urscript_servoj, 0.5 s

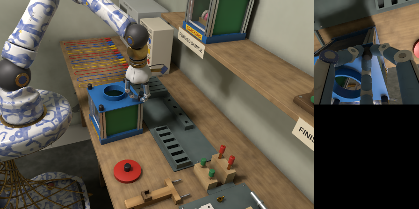R joints -33 34 -73 109 46 66 77, 471 -130 177, 11 10 -99, -70 -70 -15, 12, tips 0 -14 146, 13 7 146, -12 6 146. Torso joints 471. Base. Camera 168 -888 737, 36 72 -59, 91 -40 7
servoj([-0.5787, 0.6000, -1.2733, 1.9006, 0.7996, 1.1493, 1.3423])
rq_move(234)
set_thumb([0.000, -0.014, 0.146])
set_index([0.013, 0.007, 0.146])
set_middle([-0.012, 0.006, 0.146])
set_torso([0.471])
set_base([0.000, 0.000, 0.0000])

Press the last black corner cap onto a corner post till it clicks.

servoj([-0.5740, 0.6040, -1.2658, 1.9064, 0.8057, 1.1410, 1.3370])
rq_move(217)
set_thumb([0.000, -0.019, 0.146])
set_index([0.018, 0.010, 0.146])
set_middle([-0.017, 0.009, 0.147])
set_base([0.000, 0.000, -0.0002])
